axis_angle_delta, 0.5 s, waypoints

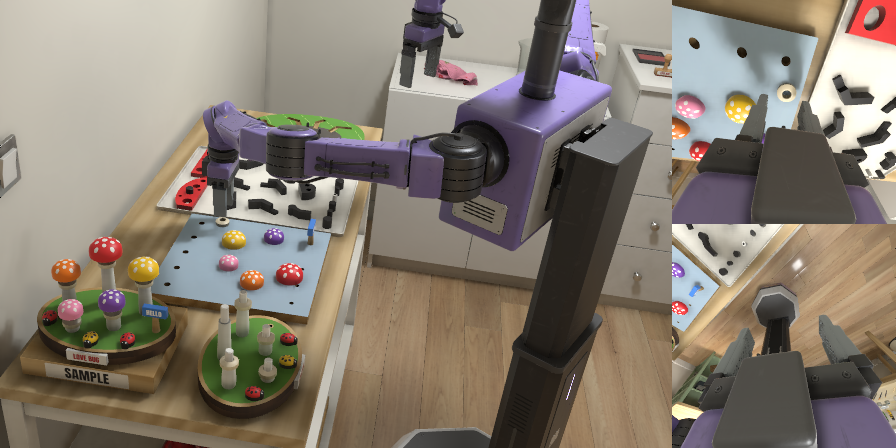R 397 -151 358, 0 0 -100, 0 -100 0, 94. L 632 242 73, 0 0 -100, 49 -87 0, 45. Camera -463 1342 983, 49 -70 -52, -79 -61 8

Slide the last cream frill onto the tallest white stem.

right position: -0.1 0.1 0.0
left position: 0.5 -0.1 -3.9; rotation: 0.07 -1.00 0.00 0.6
